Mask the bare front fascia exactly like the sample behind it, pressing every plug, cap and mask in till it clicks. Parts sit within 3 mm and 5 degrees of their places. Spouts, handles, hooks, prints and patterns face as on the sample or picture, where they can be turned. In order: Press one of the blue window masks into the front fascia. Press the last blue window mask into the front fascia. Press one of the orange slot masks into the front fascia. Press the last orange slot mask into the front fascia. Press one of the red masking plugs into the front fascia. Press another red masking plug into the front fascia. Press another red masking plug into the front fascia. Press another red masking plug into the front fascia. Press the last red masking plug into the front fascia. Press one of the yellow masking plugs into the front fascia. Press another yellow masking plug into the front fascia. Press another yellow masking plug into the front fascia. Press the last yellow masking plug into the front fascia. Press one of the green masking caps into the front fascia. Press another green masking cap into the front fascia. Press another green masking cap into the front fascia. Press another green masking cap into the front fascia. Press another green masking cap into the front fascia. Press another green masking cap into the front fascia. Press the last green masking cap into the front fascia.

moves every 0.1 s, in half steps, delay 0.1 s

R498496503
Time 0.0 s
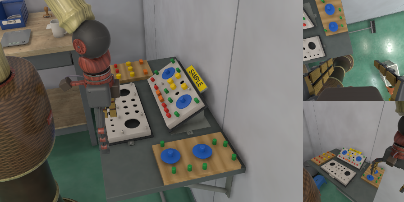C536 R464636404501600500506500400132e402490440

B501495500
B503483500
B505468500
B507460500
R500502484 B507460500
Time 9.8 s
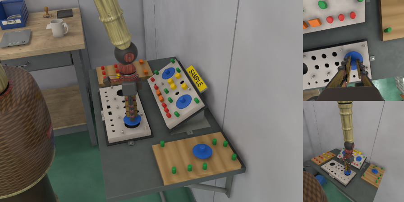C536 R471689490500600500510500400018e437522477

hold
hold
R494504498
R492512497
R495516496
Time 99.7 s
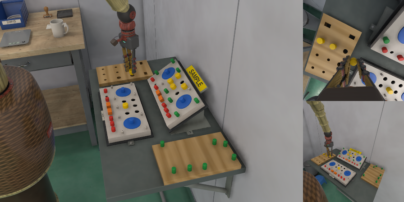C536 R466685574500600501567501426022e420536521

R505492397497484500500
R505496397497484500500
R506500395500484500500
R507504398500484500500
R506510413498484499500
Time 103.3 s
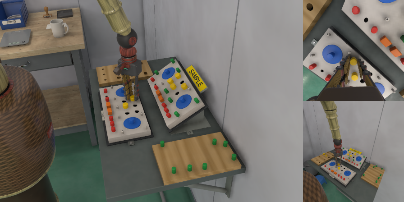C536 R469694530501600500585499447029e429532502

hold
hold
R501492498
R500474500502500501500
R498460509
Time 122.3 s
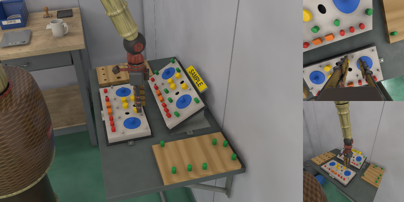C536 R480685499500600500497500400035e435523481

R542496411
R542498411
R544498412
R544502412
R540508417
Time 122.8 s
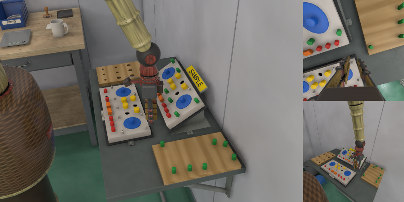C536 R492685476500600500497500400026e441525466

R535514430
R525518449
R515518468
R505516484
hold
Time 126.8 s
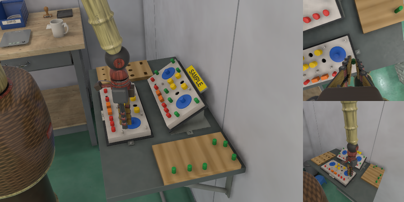C536 R465685473500600500497500400013e431517466

R490510500
hold
hold
hold
R498500499
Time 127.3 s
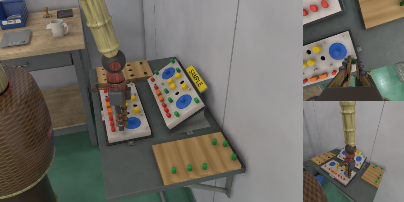C536 R463688474500600500497500400013e432519467

R498506499
R498514499
R498522499
R497530498
R497534498
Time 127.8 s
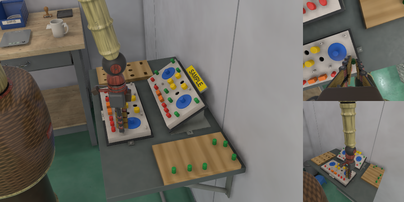C536 R463691475500600500497500400013e434522468

R497524498
R497520498
R497508498
R497496498
R497492498
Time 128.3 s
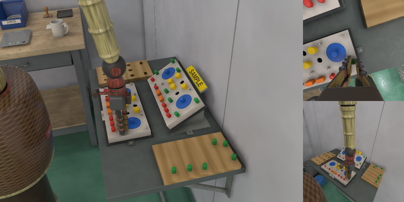C536 R462693475500600500497500400012e435524468

hold
hold
R495496496
hold
hold
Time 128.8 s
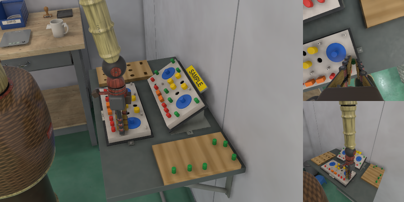C536 R462693475500600500497500400013e435524468

hold
R494494498500500500510
R494494498500500500509
hold
hold
R495496496
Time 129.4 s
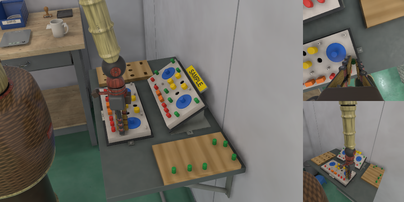C536 R462693475501600500497500400015e434523468

hold
R501492498
R503476500
R508462493
R519458476500498500500
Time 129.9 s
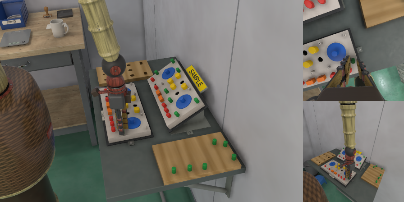C536 R463691475500600500497500400022e433522468

R538466459502496501504
R556476442502494501500
R565486434
R569492429500496500500
R567496428498494499500
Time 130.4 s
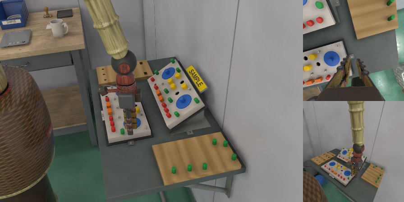C536 R474684463500600501500501400022e434518458

R567496428498494499500
R566496430498496499500
R567498428498496499500
R567500428498496499500
R569506429498496499500
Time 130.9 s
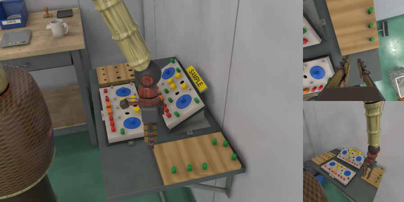C536 R493684444499600501505501400026e441523446

R563512433498496499500
R552518444498494499500
R537520460
R522520479500498497500
R509516489500498497500
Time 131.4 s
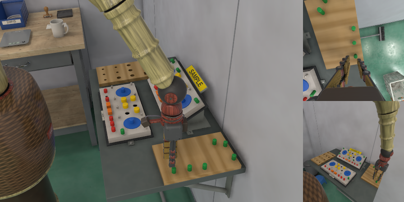C536 R508687429499600500509500400026e449533436

R501508496
hold
hold
hold
hold
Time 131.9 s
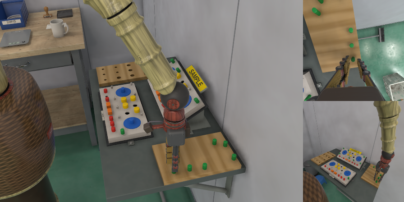C536 R510691426500600500510500400026e450536435

R498496503
hold
R498496503
hold
hold
hold
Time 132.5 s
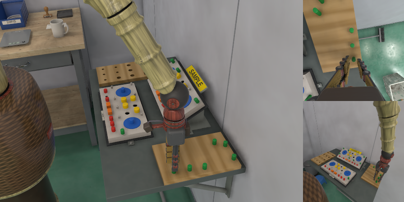C536 R510691427500600500510500400026e450536436

R498512499
R498526499
R497524500
R497512500
R497502500
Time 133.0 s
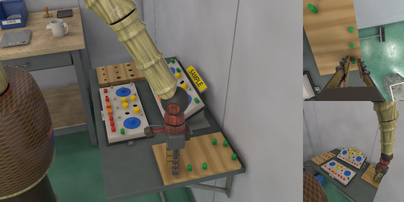C536 R510695427500600500510500400026e451539435

hold
R497496500500500500474
hold
hold
hold
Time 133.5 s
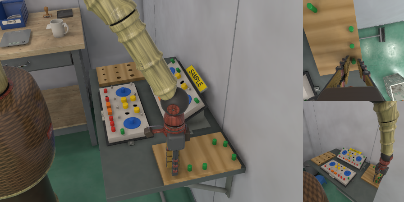C536 R510696427500600500510500400026e452540435

hold
hold
hold
hold
hold
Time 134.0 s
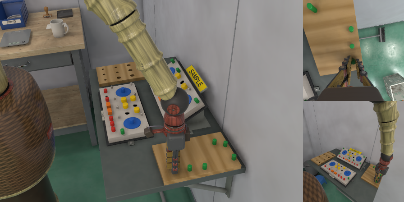C536 R510696427500600500510500400013e452540435

hold
R497494500
R498482503
R494466511
R486456524
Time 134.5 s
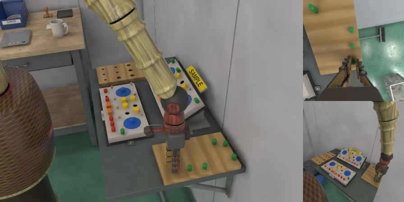C536 R510694427500600500510500400013e451539436

R476454543
R468458564
R462464580
R460474589
R458482592
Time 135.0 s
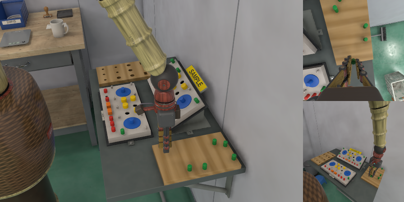C536 R503684443501600500510500400013e445528444

R455492592
R455496592
R455500592
R456504588
R462510574
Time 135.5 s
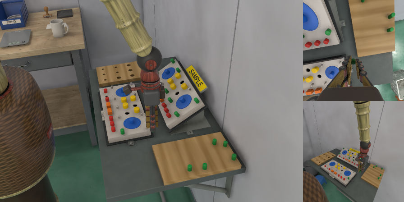C536 R492683466500600500510500400013e440522460

R470514558
R480518538
R488518518
R493510505
R497500500
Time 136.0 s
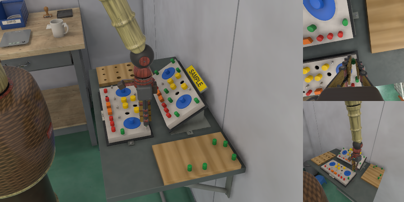C536 R486688480500600500510500400013e439525469

hold
hold
hold
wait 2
R499496494
hold
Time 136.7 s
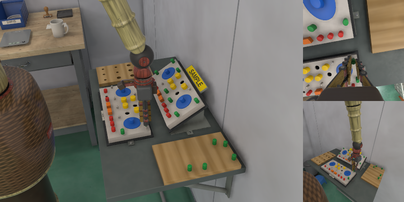C536 R486688480500600500510500400013e439525469

hold
hold
R497502500
R497508500
R498516499
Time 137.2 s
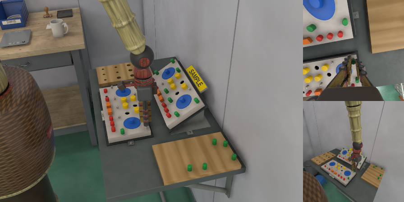C536 R486688480500600500510500400013e440525469

R500522497
R497530498
R497534498
R497524498
R498522499
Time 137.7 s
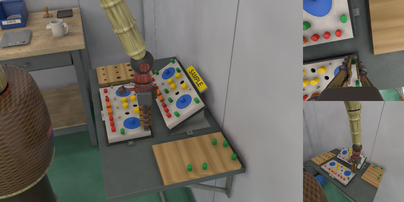C536 R486693480500600500510500400013e442530470

R498510499
R498498499
R498496499
hold
hold
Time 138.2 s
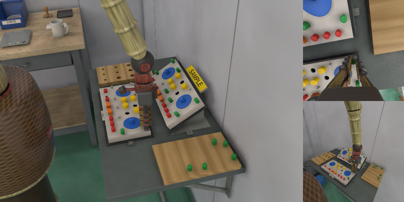C536 R486693480499600500510500400013e442529470

R495494496500500500500
hold
hold
hold
R497496498500500500500
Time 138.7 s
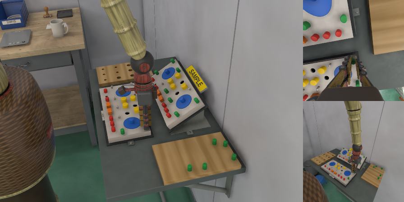C536 R486693480500600500510500400013e442529469

hold
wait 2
R497496498500500500510
R497496498500500500509
hold
hold
